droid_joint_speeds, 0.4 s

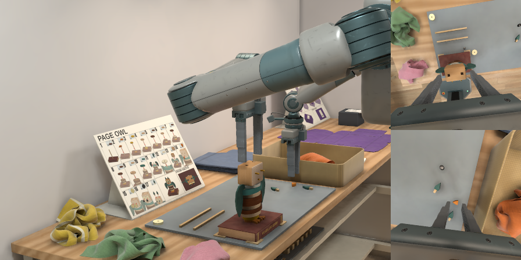R joints 72 59 -107 77 87 -57 -164, 580 -525 66, 0 0 -100, 8 -100 0, 36. L joints 70 8 -81 101 72 -100 92, 509 -71 242, -1 0 -100, 4 -100 0, 90. Torso joints 883. Base. Camera -331 1461 680, 55 -81 -20, -83 -55 -3

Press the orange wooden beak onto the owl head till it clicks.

[0.00, 0.00, 0.00, 0.01, -0.01, 0.00, 0.02, 0.72, 0.00, 0.01, 0.00, 0.01, 0.00, 0.00, 0.00, 0.30, 0.000, 0.000, 0.000, 0.000]
